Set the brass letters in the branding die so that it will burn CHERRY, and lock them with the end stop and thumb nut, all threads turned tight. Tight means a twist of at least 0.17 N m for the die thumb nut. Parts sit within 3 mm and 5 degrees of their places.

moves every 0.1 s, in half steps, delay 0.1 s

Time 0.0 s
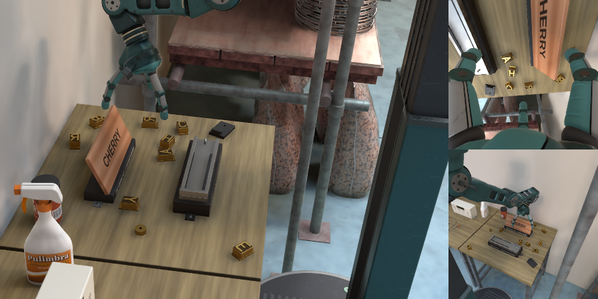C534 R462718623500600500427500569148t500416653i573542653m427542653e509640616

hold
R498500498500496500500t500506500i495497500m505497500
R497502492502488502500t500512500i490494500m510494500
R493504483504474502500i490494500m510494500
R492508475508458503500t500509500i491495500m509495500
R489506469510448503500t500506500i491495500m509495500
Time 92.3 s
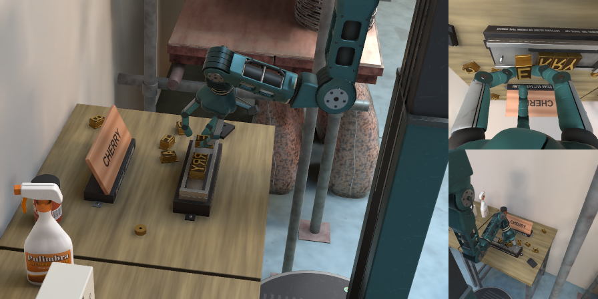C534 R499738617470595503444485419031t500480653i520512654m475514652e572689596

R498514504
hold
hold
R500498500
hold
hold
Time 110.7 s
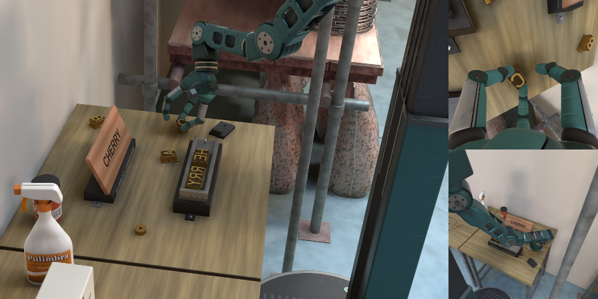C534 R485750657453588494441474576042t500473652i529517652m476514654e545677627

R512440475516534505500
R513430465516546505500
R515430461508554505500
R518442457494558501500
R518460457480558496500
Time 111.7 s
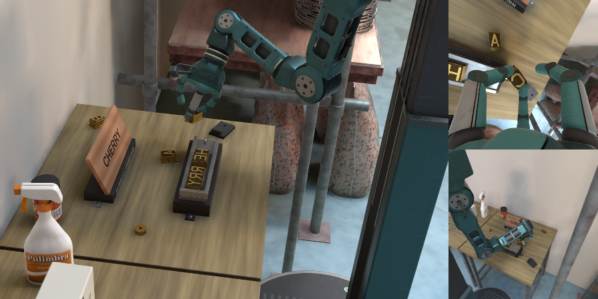C534 R494732637471594518531492595042t500473652i529517652m476514654e566688602

R524502452486568505500
R522504454494566501500
R520508456502564496500
R513510459515558489500
R511512465521552486500
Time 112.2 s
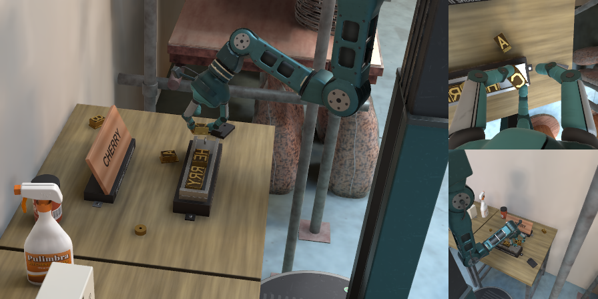C534 R500734625487595530579492561042t500473652i529517652m476514654e581688592

R509510469525544486500
R508512477523534490500
R503514484514522495500
R503516492508514497500
R502514496
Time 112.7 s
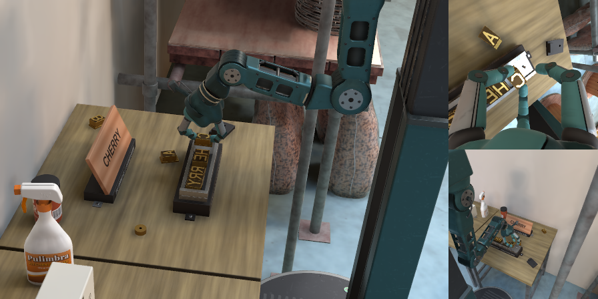C534 R502738620505588547591477535042t500473652i529517652m476514654e581688595

R502510500
hold
hold
R500500498
hold
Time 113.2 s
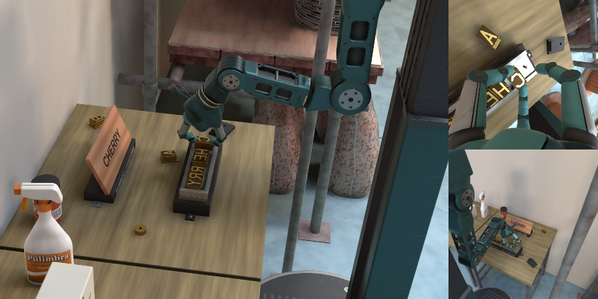C534 R502739620505588547591477534042t500473652i529517652m476514654e581688595

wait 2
R500498498
R498500496498502498500
R498506496498502496500
R498508496498502496500
R500510498
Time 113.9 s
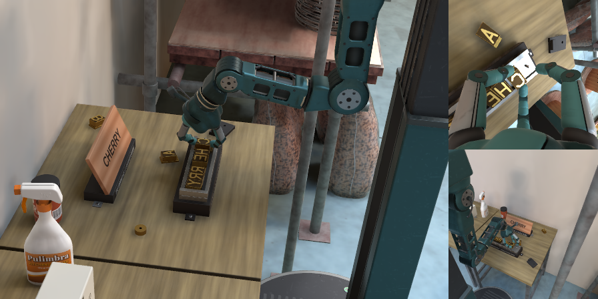C534 R502741619508589546591475533042t500473652i529517652m476514654e579688595

R500510498
R500508496
R499504492
R497500484
R498498478
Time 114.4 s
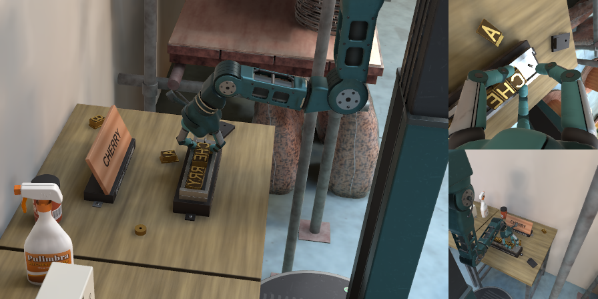C534 R501742618508589546591475533042t500473652i529517652m476514654e579688596

R496498474
R496500474
R498500478
R499500484t500503501m503498498
R499500492t500504501m505497497
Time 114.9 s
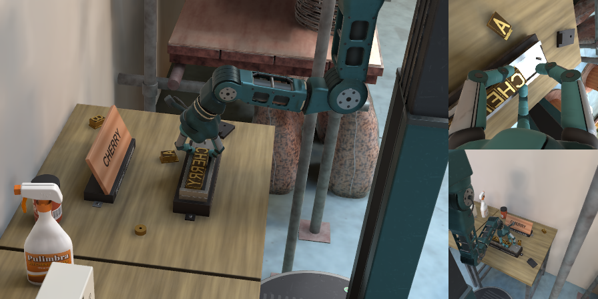C534 R501742612508588546591475533042t500473652i529517652m476514654e578688596

Rt500506501m506496495
Rt500507500m509495495
Rt500507499m513493494
Rt500505498m511494496
Rt500501499m504498499
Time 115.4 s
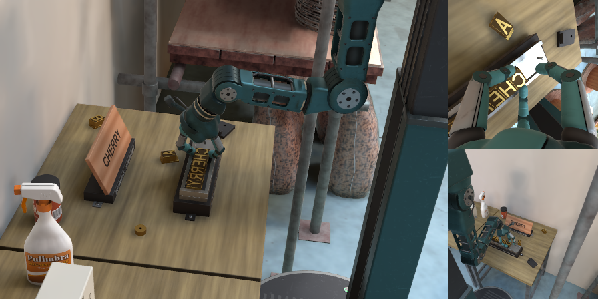C534 R500742612507588546591475533042t500474654i529517652m474515653e578688596

Rt500499500m499500500
R502492498t500498500i501501500m499501500
R502480498t500497500i502501500m498501500
R500474500t500498500i503502500m498501500
R500476500t500493499i506503500m495503500
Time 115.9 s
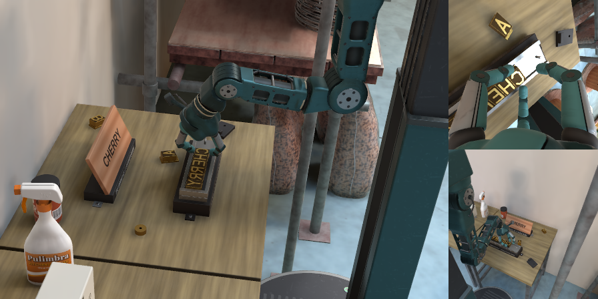C534 R501739611508589546591475533047t500471654i531518652m472516653e578688596

R500484500t500493499i504502500m497501500
R500494500t500495499i501501500m499500500
Rt500499499i498499500
Ri497498500
Ri497498500
Rt500493502i504502502m494503502
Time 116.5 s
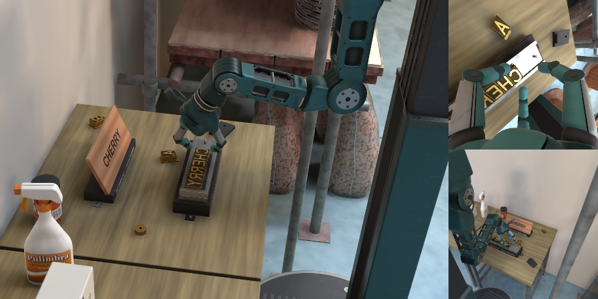C534 R501737611508589546591475533054t500466653i532519652m470517653e578688596

Rt500478504i518511504m480511504
Rt500461502i533519502m466520502
Rt500461499i536521498m463521498
Rt500471496i526515496
Rt500485497m486508496
